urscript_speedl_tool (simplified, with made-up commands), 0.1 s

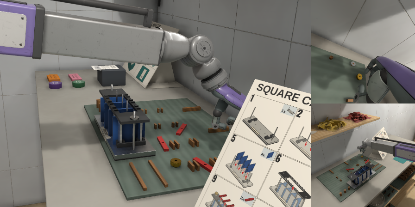R 210 335 803, -1 100 -1, 100 1 -9, 17, tips 17 23 104, 17 73 105, 6 36 86, -9 32 79, -18 32 70. Base. Camera 1229, 1 32 95, 100 -4 0

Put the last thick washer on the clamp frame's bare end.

speedl(in_tool([0.062, 0.190, 0.053, 0.01, 0.00, -0.60]), a=5)
rq_move(208)
set_thumb([0.000, 0.000, 0.000])
set_index([0.000, 0.000, 0.000])
set_middle([0.000, 0.000, 0.000])
set_ring([0.000, 0.000, 0.000])
set_little([0.000, 0.000, 0.000])
set_base([0.000, 0.000, 0.00])
